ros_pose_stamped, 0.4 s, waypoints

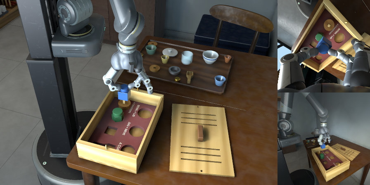R 286 -306 181, -7 -2 -100, 94 33 -7, 26, tips 0 -27 157, 30 95 176, 0 23 160, -30 95 177. Base. Camera 357 -1231 936, -1 77 -64, 100 2 1
pose: {position: {x: 0.2860, y: -0.3059, z: 0.1814}, orientation: {x: -0.579, y: -0.814, z: 0.028, w: 0.024}}
gripper: {position: 0.0265}
thumb: {thumb_x: 0.0000, thumb_y: -0.0269, thumb_z: 0.1573}
index: {index_x: 0.0303, index_y: 0.0949, index_z: 0.1759}
middle: {middle_x: 0.0000, middle_y: 0.0228, middle_z: 0.1604}
ring: {ring_x: -0.0303, ring_y: 0.0949, ring_z: 0.1765}
base: {forward: 0.0000, left: 0.0000, turn_left: 0.000}

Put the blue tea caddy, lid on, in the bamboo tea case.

pose: {position: {x: 0.2400, y: -0.3786, z: 0.1442}, orientation: {x: -0.598, y: -0.800, z: 0.034, w: 0.027}}
gripper: {position: 0.0117}
thumb: {thumb_x: 0.0000, thumb_y: -0.0152, thumb_z: 0.1506}
index: {index_x: 0.0303, index_y: 0.0954, index_z: 0.1755}
middle: {middle_x: 0.0000, middle_y: 0.0067, middle_z: 0.1532}
ring: {ring_x: -0.0303, ring_y: 0.0953, ring_z: 0.1760}
base: {forward: -0.0001, left: 0.0000, turn_left: 0.000}
